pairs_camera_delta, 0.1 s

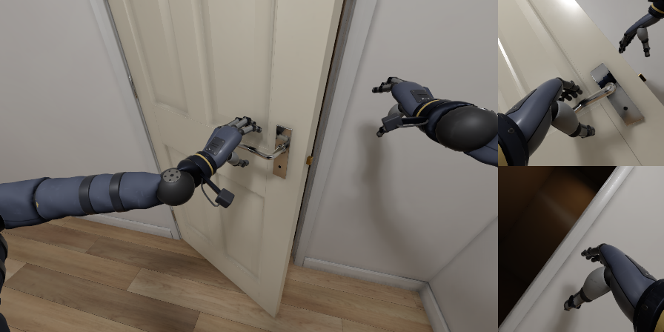R 342 -144 542, 1 11 99, 1 -99 11, 96, tips 15 -12 123, 21 106 124, 4 107 125, -12 107 122, -28 104 102. L 4 -52 540, 52 0 85, -30 93 18, 76, tips 15 -2 125, 21 -93 126, 4 -93 126, -13 -92 122, -27 -92 108. Camera 1290, 0 -81 -59

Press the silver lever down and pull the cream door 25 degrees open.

R: position x=+0 y=+0 z=+0 thumb thumb_x=+0 thumb_y=+1 thumb_z=+0 index index_x=+0 index_y=+0 index_z=+0 middle middle_x=+0 middle_y=+0 middle_z=+0 ring ring_x=+0 ring_y=+0 ring_z=+0 little little_x=+0 little_y=+1 little_z=-1 | L: position x=-15 y=-2 z=-16 grip=+20 thumb thumb_x=+0 thumb_y=+14 thumb_z=-2 index index_x=+0 index_y=-14 index_z=-2 middle middle_x=+0 middle_y=-14 middle_z=+0 ring ring_x=+0 ring_y=-14 ring_z=+0 little little_x=-1 little_y=-13 little_z=-6
